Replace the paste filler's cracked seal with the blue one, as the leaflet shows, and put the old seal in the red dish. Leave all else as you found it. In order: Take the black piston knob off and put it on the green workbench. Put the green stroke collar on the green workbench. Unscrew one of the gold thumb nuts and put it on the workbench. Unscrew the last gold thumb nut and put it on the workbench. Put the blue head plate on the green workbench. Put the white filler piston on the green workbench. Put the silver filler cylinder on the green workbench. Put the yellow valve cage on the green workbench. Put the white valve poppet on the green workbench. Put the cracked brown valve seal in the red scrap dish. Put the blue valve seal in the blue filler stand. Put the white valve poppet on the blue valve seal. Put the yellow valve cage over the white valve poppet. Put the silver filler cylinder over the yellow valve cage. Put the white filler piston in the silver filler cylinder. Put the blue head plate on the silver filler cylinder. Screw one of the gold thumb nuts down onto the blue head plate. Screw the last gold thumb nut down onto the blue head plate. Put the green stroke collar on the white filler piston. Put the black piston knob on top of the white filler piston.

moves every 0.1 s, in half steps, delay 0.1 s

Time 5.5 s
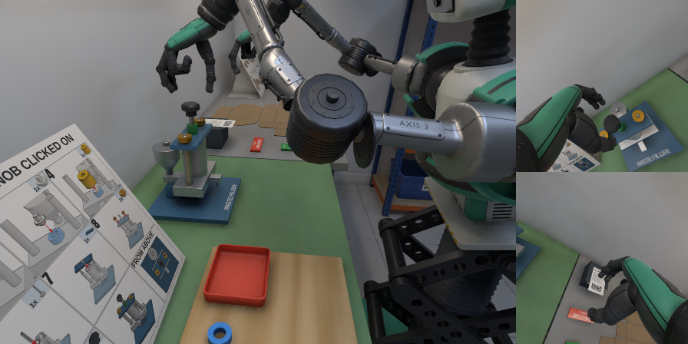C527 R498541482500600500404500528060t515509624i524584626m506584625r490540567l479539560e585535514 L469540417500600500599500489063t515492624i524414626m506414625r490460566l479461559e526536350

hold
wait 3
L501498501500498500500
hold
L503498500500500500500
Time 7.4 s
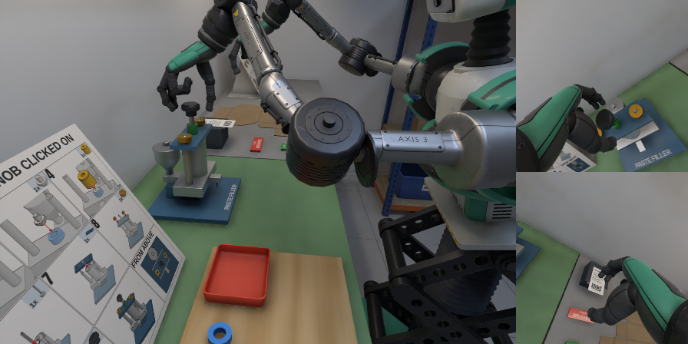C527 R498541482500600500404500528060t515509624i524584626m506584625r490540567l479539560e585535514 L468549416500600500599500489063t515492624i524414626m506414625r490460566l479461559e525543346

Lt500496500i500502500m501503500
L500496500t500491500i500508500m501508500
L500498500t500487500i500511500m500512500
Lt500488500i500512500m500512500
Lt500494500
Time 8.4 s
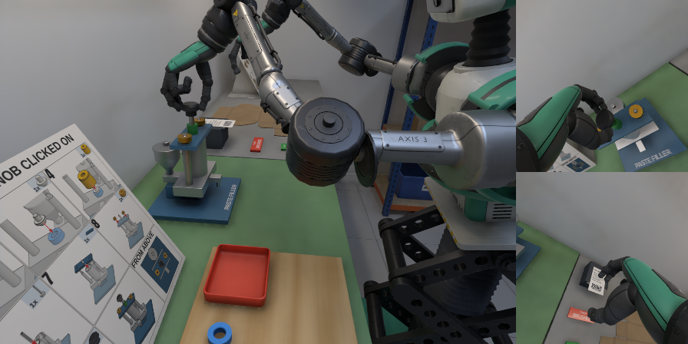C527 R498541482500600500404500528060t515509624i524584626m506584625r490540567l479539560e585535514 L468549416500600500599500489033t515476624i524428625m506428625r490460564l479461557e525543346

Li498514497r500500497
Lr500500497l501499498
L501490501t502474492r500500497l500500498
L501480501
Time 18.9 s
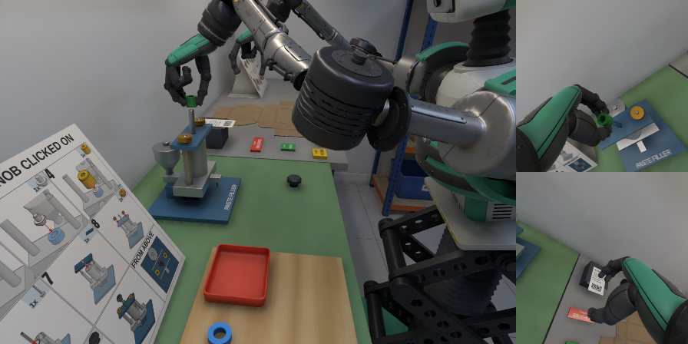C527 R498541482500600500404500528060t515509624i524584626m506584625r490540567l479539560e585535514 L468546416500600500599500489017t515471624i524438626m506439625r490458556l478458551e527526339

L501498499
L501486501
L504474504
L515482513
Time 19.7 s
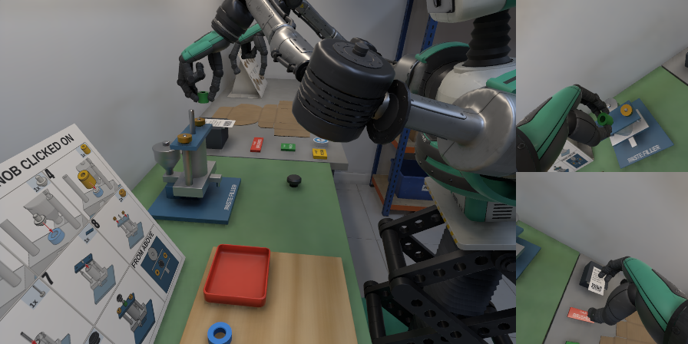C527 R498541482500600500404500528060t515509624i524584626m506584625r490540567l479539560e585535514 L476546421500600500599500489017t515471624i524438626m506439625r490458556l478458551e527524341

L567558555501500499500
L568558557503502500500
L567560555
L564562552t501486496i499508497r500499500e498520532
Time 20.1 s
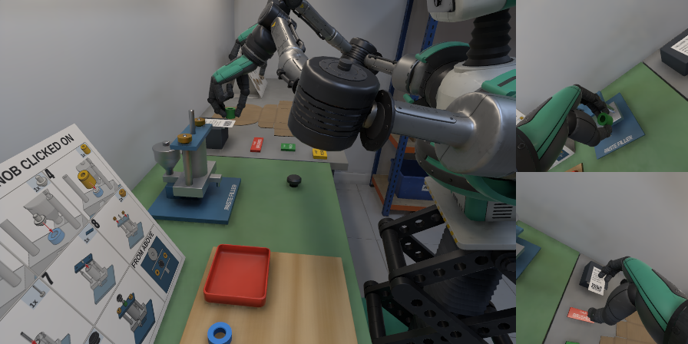C527 R498541482500600500404500528060t515509624i524584626m506584625r490540567l479539560e585535514 L490559433500600501599501489017t515471624i524438626m506439625r490458556l478458551e526529345

L561568549501500499500e499520534
L556576544
L549582539
L540590533
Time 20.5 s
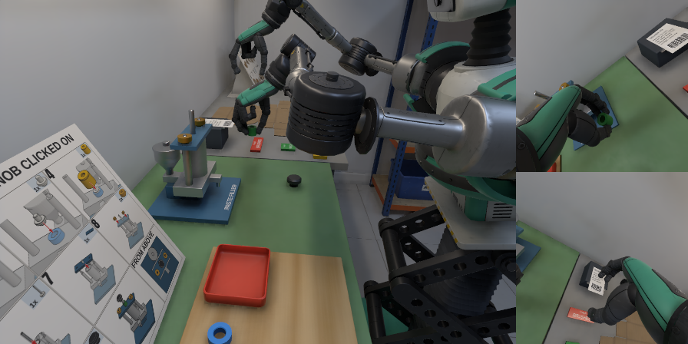C527 R498541482500600500404500528060t515509624i524584626m506584625r490540567l479539560e585535514 L503575443500600502599500489016t515471624i524439625m506439625r490457556l478458551e526534352

L532594528e501540524
L522594517e502538517
L514590512e503538511
L507570504
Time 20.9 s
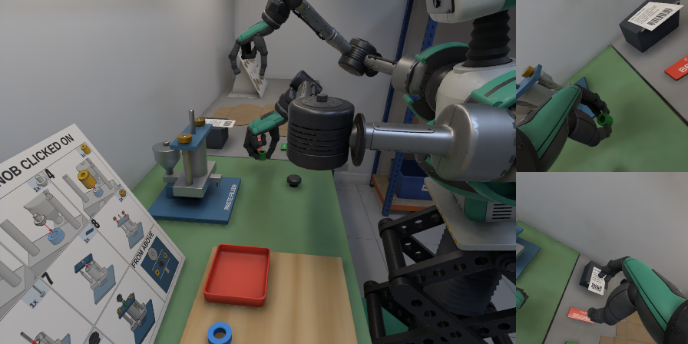C527 R498541482500600500404500528060t515509624i524584626m506584625r490540567l479539560e585535514 L509595448500600502599500489016t515471624i524439625m506439625r490457556l478458551e526543358

L504552501
L500534500t502484495i498509497m500506497
L501526499
L501512499501500501500t502483495
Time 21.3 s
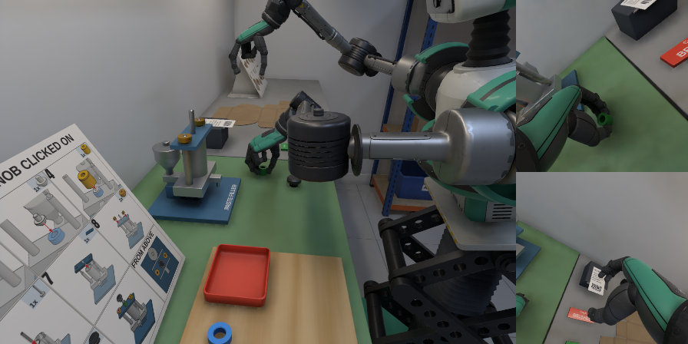C527 R498541482500600500404500528060t515509624i524584626m506584625r490540567l479539560e585535514 L509606449500600502599500489016t515470624i524439625m507439625r490457556l478458551e527549359

hold
Lt502482494i498510496m499507497
hold
Lt502486496i498508497m500506498
L500502500t501496499i500503500m500502500
L500500500t500501500i500500501m501499500
Lt500501500i500499500m500499500
Lt500502500i500498500m500498500
Lt500502500i500497499m500497500
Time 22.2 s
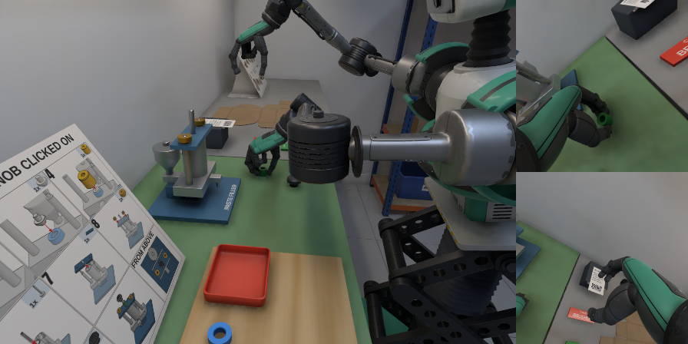C527 R498541482500600500404500528060t515509624i524584626m506584625r490540567l479539560e585535514 L509606449500600503599501489019t515472624i524437626m507438625r490457556l478458551e527550359

L501496499t500506500i500493500m500493500r500501501l500501501
L501484499t501512500i500488500m500488500r500500503
L499466499t501509500r500502506l501502505
L497442497t500505500i500494500r500501504l501501503
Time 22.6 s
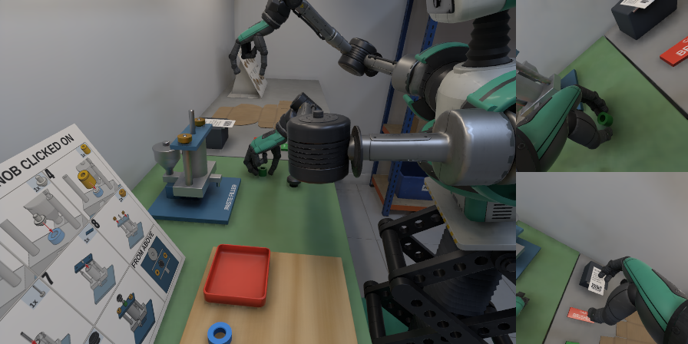C527 R498541482500600500404500528060t515509624i524584626m506584625r490540567l479539560e585535514 L510605448500600503599500489032t515477624i524430625m507431625r490458557l478459552e527549359

L494422494r500502506l501501503e496460493
L486408486t500499500r500501505l500501504e496452487
L481402477r500501503e498454480
L475404468499506499500r500500502l500500504e498458466
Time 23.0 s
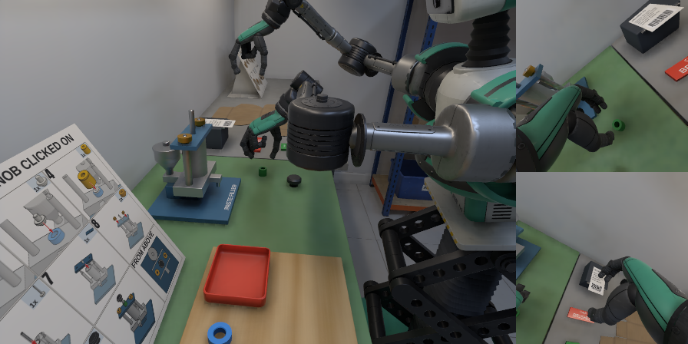C527 R498541482500600500404500528060t515509624i524584626m506584625r490540567l479539560e585535514 L507587446500600503599501489042t515482624i524424625m506425625r490460565l478461557e526540355

L465408461499514499500l501500502e498462455
L457416452499518501500e498468446
L452424447499520501500e501474441
L449432441500520500500e504478438
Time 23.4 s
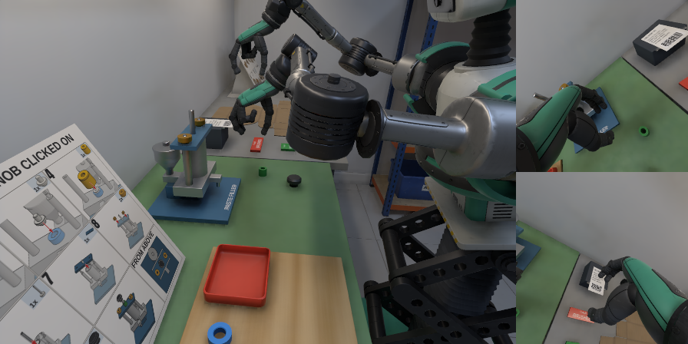C527 R498541482500600500404500528060t515509624i524584626m506584625r490540567l479539560e585535514 L499568438500600502598501479042t515482624i524424625m506425625r490460566l479461560e526533344

L445434437500520500500e505484442
L443440432499518501500e507490446
L442442434499518501500e508490453
L442442434500520500500e509488458
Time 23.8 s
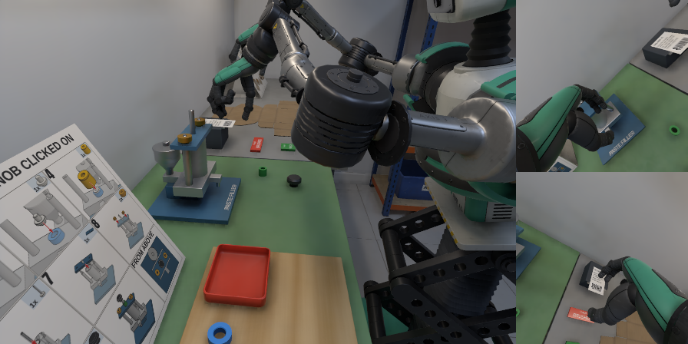C527 R498541482500600500404500528060t515509624i524584626m506584625r490540567l479539560e585535514 L487554424500600501594501465042t515482624i524424625m506425625r490460566l479461560e527530332

L442444434499520499500
L442450434499520501500
L445464437499522501500
L453490445499518501500
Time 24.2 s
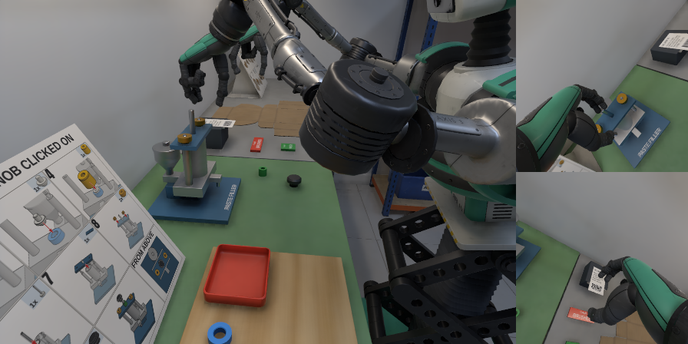C527 R498541482500600500404500528060t515509624i524584626m506584625r490540567l479539560e585535514 L476544412500600501588500452042t515482624i524424625m506425625r490460566l479461560e529528327

L463518458499512501500
L475546471500506500500
L483566480500502500500
L490566490e505526479
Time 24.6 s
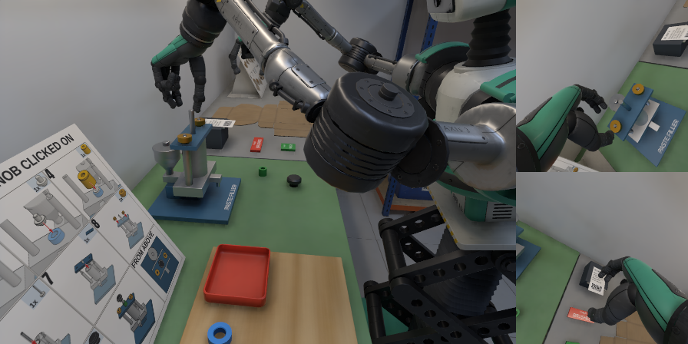C527 R498541482500600500404500528060t515509624i524584626m506584625r490540567l479539560e585535514 L468547403500600500583500444042t515482624i524424625m506425625r490460566l479461560e529532322

L497554497
L500538500
L503530500
L501516499
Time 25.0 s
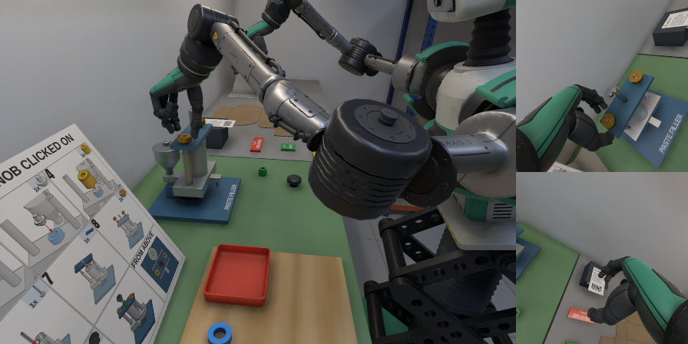C527 R498541482500600500404500528060t515509624i524584626m506584625r490540567l479539560e585535514 L467559401500600500583500444042t515482624i524424625m506425625r490460566l479461560e530537319

hold
hold
hold
L501500504500498500500t500495500i500506500m500505500
L501500504500496500500t500490500i500511500m500511500
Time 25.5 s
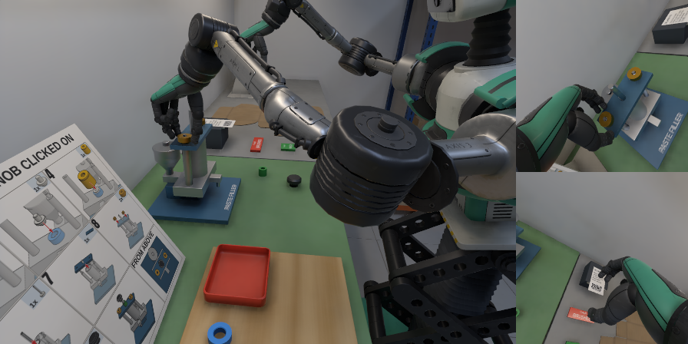C527 R498541482500600500404500528060t515509624i524584626m506584625r490540567l479539560e585535514 L467561401500600500583500444042t515482624i524424625m506425625r490460566l479461560e530538318

L501498501500496500500t500496500i499503500m500502500
L500498500500496500500t501483496i499508498m500507498r500500498l500499498
L500498500500492500500t500499500i500503500m500503500r500500501l500499500
L500498500500480500500t500503501m500504501r500500501
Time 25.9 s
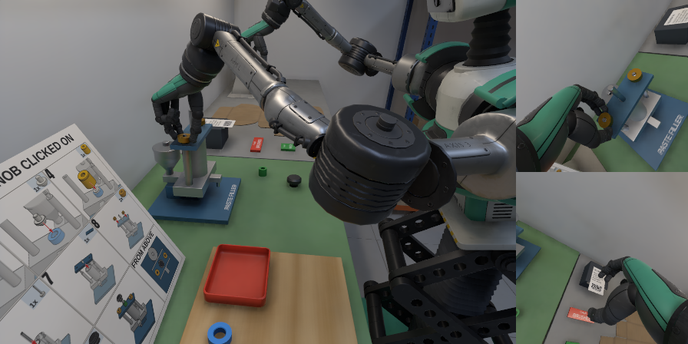C527 R498541482500600500404500528060t515509624i524584626m506584625r490540567l479539560e585535514 L467561402500600500584500446028t515474624i523432625m506431625r490460566l479461559e530538319

L501498501500446500500t500496500i500501500m500501500r500500501l500500501
L501500501499410499500t502478493i498509497m499508496r500500497l500500498e488474542
L501500501500390500500t504464485i497516494m499515492
L501498501500386500500t505463483i497518493m499518492r500500497l501500497
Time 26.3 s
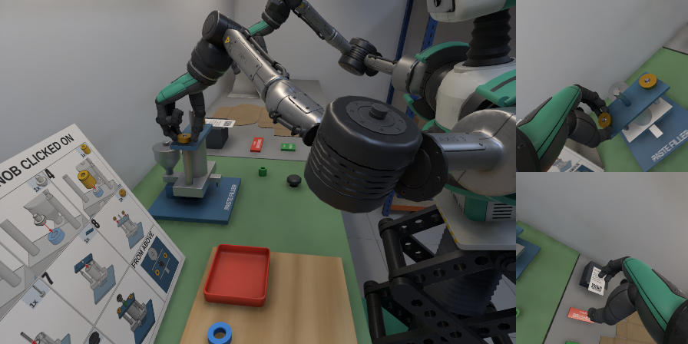C527 R498541482500600500404500528060t515509624i524584626m506584625r490540567l479539560e585535514 L467561402501600500598499481023t514472624i524434625m506433625r490460566l478460559e529535323

L500498500499386499500t505463483i497520493m499519492r500500497l501499498e487476599
L501500501499386499500r500500497l501499498e495462607
L504500501497386500500l500500498e509448611
L506500500497396500500t505466485i498519493m501517493r500500497l500500498e516454612
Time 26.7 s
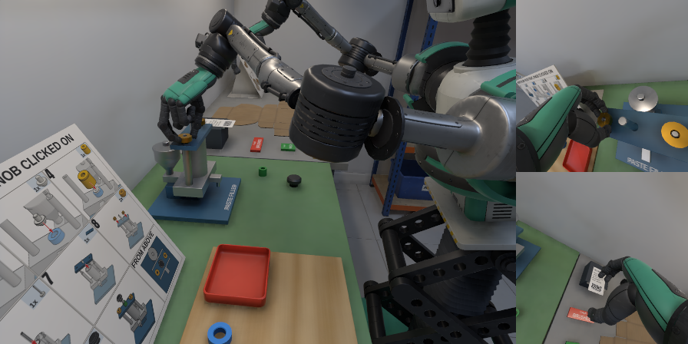C527 R498541482500600500404500528060t515509624i524584626m506584625r490540567l479539560e585535514 L466561402500600501579499561021t514470623i523435625m505434624r490460562l479460556e526529342

L504500499499434499500t504469487i498519494m501516494l500500498e514472578
Lt503471488i498518494m500515494r500499497l500499498
L504500499t502473489i498516494m499515494l500499498
Lt502475491i498515495m499513495r500499498l500499498
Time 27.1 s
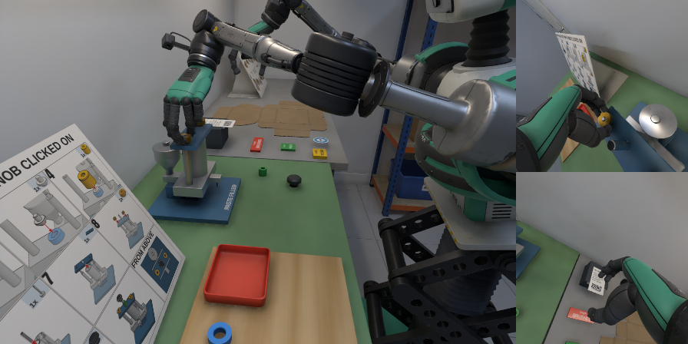C527 R498541482500600500404500528060t515509624i524584626m506584625r490540567l479539560e585535514 L466561402500600500540500592021t516470623i523434625m506434625r490460559l478459553e529523358

Lt501482495i499511497m500509497
L503498500500504500500t500494498i500504499m500503499r500500501l500500501
L501498499500508500500t500500499i500499500m500499500
L500498500501512499500t500501500i499499500m500499500e502486490
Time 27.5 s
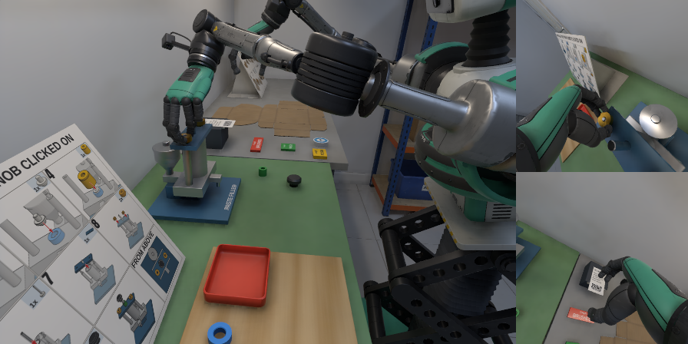C527 R498541482500600500404500528060t515509624i524584626m506584625r490540567l479539560e585535514 L466561402499600500540500591022t516471624i524434625m506434625r490459557l478458552e529522358

L500498500501520499500t500501500i499498500m500498500
L500496500500556500500t499501500i500498500m500498500
L500500500500592500500t499505500i500495500m500495500r500501501l500501501e498484402
L501498499500608500500i500495500m501494500r500501504
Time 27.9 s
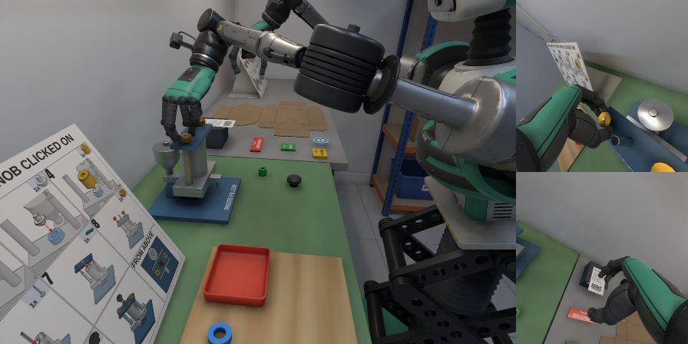C527 R498541482500600500404500528060t515509624i524584626m506584625r490540567l479539560e585535514 L466561402500600500567500575028t516474624i523431625m506431625r490459559l478459553e529519345

L501498499500612500500i500497500m501496500l501502503
L501498499501614501500m501499500r500500504l501502503
L501498499501612501500m500501500r500499503l501501503
L500500497501612501500r500500502l501501502
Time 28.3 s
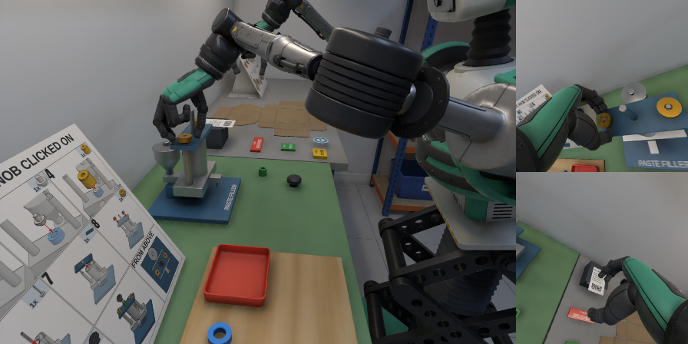C527 R498541482500600500404500528060t515509624i524584626m506584625r490540567l479539560e585535514 L467561402501600499599500512036t515478624i523427625m507427625r490460562l479461556e530521328

L499500499501604501500t500500501r500500502l500500502
L499498499501566501500r500500502l500500502
L497498500503524500500
hold
